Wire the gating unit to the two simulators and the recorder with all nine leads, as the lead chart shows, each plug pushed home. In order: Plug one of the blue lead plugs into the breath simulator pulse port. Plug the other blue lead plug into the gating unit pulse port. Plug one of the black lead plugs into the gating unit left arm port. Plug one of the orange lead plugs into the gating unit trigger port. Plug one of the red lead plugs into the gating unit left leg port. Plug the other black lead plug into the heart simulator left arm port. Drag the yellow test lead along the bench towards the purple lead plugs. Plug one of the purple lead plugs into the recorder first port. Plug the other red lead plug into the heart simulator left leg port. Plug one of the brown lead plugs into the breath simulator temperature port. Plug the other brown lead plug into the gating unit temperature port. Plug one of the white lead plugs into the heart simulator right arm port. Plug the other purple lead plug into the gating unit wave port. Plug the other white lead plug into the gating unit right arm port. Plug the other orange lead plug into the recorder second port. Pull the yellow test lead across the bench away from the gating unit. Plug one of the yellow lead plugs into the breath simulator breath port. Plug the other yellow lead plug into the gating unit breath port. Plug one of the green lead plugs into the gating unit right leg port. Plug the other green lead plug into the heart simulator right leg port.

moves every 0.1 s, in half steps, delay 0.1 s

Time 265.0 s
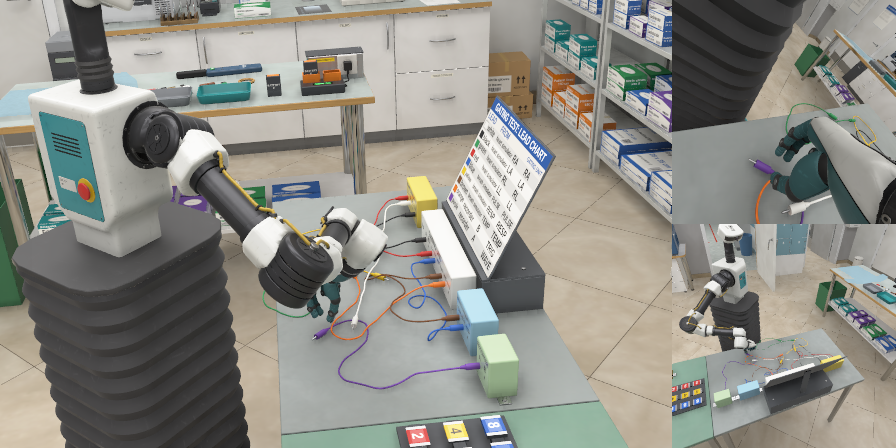C526 R480731607495600494425500567021t515529624i524565625m506565626r490540566l479539560e473658527

R493534495500498500500
R498526501
R500522503
R498514504
hold
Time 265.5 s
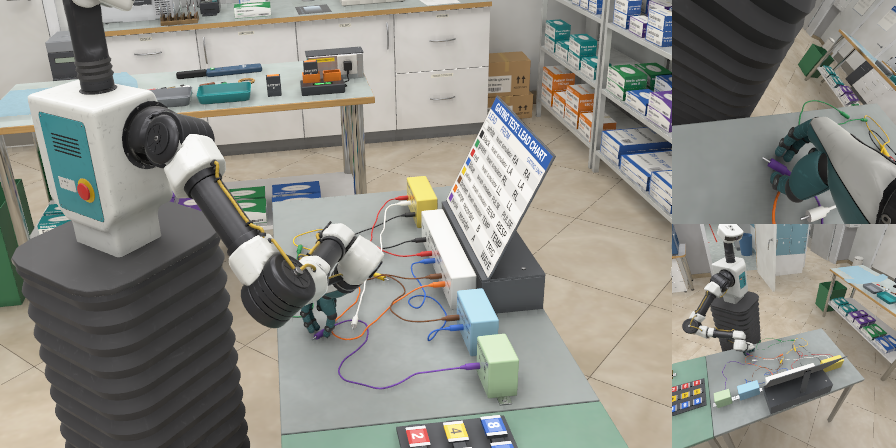C526 R479739605495600494425500566021t515529624i524565625m506565625r490540566l479539560e466667529

hold
hold
R500500500t500504500i500496500m500496500
R502500499
Rt500504500i500495500m500496500
